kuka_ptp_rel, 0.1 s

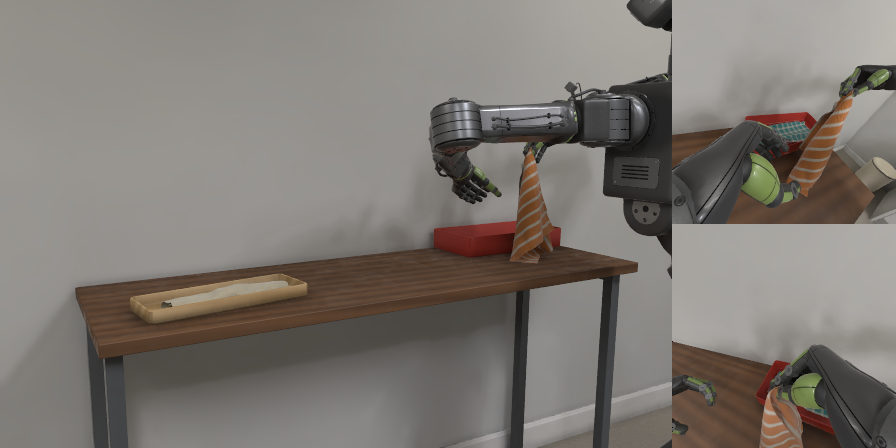R joints 121 43 -120 117 71 -25 103, 485 -22 294, -6 70 -71, 100 7 -1, 0, tips 15 44 125, 27 49 125, 4 49 126, -13 47 122, -27 49 109. L joints 86 80 -102 119 132 -23 10, 414 178 203, -17 -80 -58, -98 21 0, 45, tips 15 -17 124, 21 -77 126, 4 -77 125, -13 -77 122, -28 -79 110. Torso joints 404. Base. Camera -851 1285 376, 88 -45 -16, -46 -89 0

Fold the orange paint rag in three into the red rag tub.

R: PTP_REL {A1 -4.64, A2 1.40, A3 5.84, A4 0.34, A5 -1.15, A6 -4.14, A7 -0.74}
L: PTP_REL {A1 -0.21, A2 -0.06, A3 -0.02, A4 -0.06, A5 0.14, A6 0.14, A7 -0.30}
L: GRIP(45.2)
SET_torso({t1 1.3})
